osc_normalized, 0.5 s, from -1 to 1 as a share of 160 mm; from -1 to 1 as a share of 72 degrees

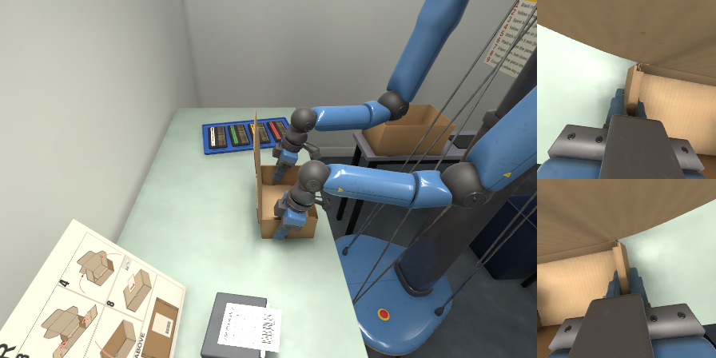R 522 -133 44, 31 -2 -95, -9 -100 -1, 15. L 545 95 24, 32 -3 -95, -9 -100 1, 13. Base. Camera 639 563 635, -9 -75 -65, -99 11 2

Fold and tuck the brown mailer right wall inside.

[0.002, -0.016, -0.031, -0.019, 0.002, 0.001, 0.74, 0.000, 0.000, 0.000, 0.000, 0.000, 0.000, 0.92, 0.000, 0.000, 0.000]
